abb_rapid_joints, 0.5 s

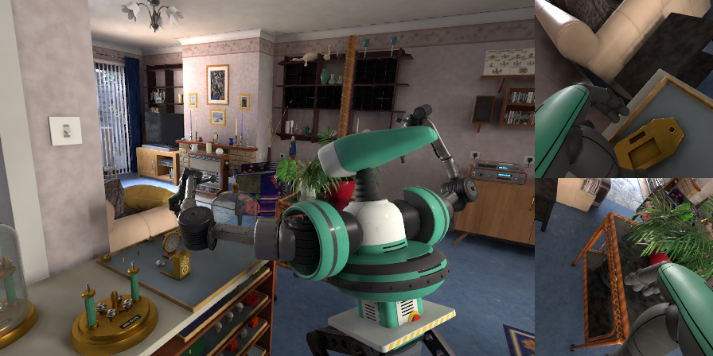R joints 148 85 -68 103 -85 115 -161, 381 -426 1157, 0 -1 -100, 100 -1 0, 96, tips 15 -12 123, 21 106 124, 4 106 125, -13 107 122, -28 104 102. L joints 102 52 -70 71 63 -72 31, 716 372 892, -1 0 -100, -97 -22 1, 66, tips 15 -6 124, 24 -88 125, 6 -87 126, -10 -41 66, -21 -39 59. Torso joints 121. Base. Camera -447 641 1332, 85 -48 -22, -48 -87 4
T_ROB_R: MoveAbsJ [147.6,84.5,-67.8,102.6,-84.7,115.0,-160.6], vmax, fine, tool0;
T_ROB_R: g_MoveTo 96.0;
T_ROB_R: Set_thumb [15.0,-12.0,123.1];
T_ROB_R: Set_index [21.1,105.6,124.2];
T_ROB_R: Set_middle [4.0,106.3,125.3];
T_ROB_R: Set_ring [-12.5,106.7,121.6];
T_ROB_R: Set_little [-28.1,104.4,102.2];
T_ROB_L: MoveAbsJ [102.2,51.5,-70.3,70.7,63.2,-72.0,31.2], vmax, fine, tool0;
T_ROB_L: g_MoveTo 66.4;
T_ROB_L: Set_thumb [14.8,-6.1,124.2];
T_ROB_L: Set_index [23.9,-87.8,125.3];
T_ROB_L: Set_middle [5.9,-87.2,125.6];
T_ROB_L: Set_ring [-9.6,-40.5,65.7];
T_ROB_L: Set_little [-21.3,-38.8,59.3];
Set_torso [121.4];
Set_base [0.0,0.0,0.0];

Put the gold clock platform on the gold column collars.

T_ROB_R: Set_thumb [14.9,-12.0,123.1];
T_ROB_L: MoveAbsJ [99.6,51.1,-71.4,69.9,62.1,-68.2,32.7], vmax, fine, tool0;
T_ROB_L: g_MoveTo 66.7;
T_ROB_L: Set_thumb [14.8,-5.9,124.2];
T_ROB_L: Set_index [23.9,-88.0,125.3];
T_ROB_L: Set_middle [5.8,-87.3,125.6];
T_ROB_L: Set_ring [-9.6,-40.8,65.9];
T_ROB_L: Set_little [-20.8,-38.8,59.1];
Set_base [0.1,0.1,0.0];
